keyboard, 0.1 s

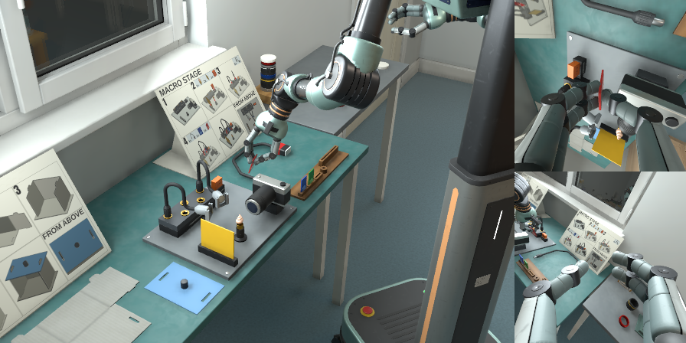R 414 615 1748, -97 24 3, -7 -41 91, 30, tips 0 -24 146, 12 23 146, -12 23 147. L -8 880 1409, -42 91 -5, 85 37 -37, 0, tips 0 8 144, 12 -6 146, -12 -5 146. Base. Camera 1744, 0 55 84, 100 0 0

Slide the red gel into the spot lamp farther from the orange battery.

L> a14 r5 s20 q1 j1
